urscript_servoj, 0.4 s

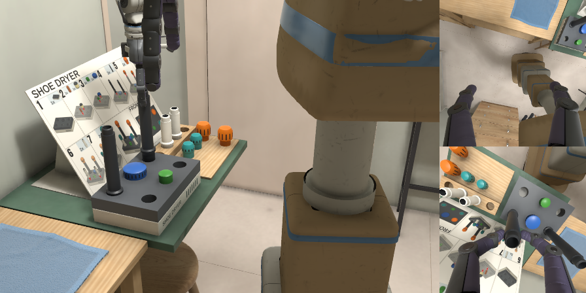R joints 89 37 -113 85 -67 1 40, 418 -323 236, 0 0 -100, -13 99 0, 23, tips 0 -21 145, 0 19 146. L joints 129 36 -90 134 -84 38 -80, 266 222 502, 0 0 -100, 0 -100 0, 126, tips 0 75 146, 0 -74 147. Torso joints 661. Base. Camera 169 769 666, 5 -89 -45, -100 -6 -1
servoj([1.5593, 0.6533, -1.9651, 1.4801, -1.1675, 0.0241, 0.7009]) # right
rq_move(208) # right
set_thumb([0.000, -0.021, 0.145]) # right
set_index([0.000, 0.019, 0.146]) # right
servoj([2.2482, 0.6344, -1.5667, 2.3353, -1.4701, 0.6703, -1.4029]) # left
rq_move(0) # left
set_thumb([0.000, 0.075, 0.146]) # left
set_index([0.000, -0.074, 0.147]) # left
set_torso([0.661])
set_base([0.000, 0.000, 0.0000])

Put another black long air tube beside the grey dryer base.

servoj([1.5344, 0.6452, -1.9702, 1.4566, -1.1452, 0.0154, 0.6878]) # right
rq_move(237) # right
set_thumb([0.000, -0.001, 0.137]) # right
set_index([0.000, -0.010, 0.132]) # right
